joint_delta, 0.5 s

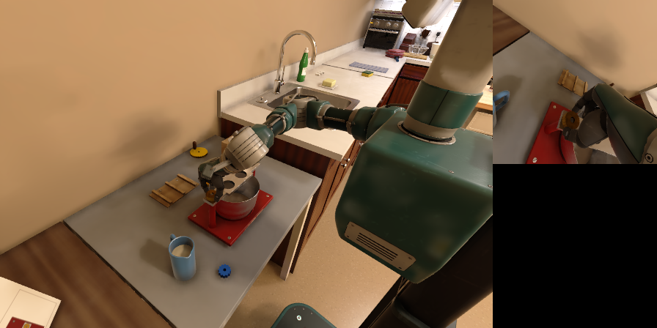R joints 79 12 -89 117 42 -101 99, 440 114 154, 1 1 -100, 100 0 1, 18, tips 17 22 124, 15 68 125, 6 44 71, -10 42 61, -22 41 56. Torso joints 677. Base. Camera 49 450 627, 51 -63 -58, -75 -66 7

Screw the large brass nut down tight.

R500500501499501500500494t480505500i519497500m500500500l500500500 B500500500
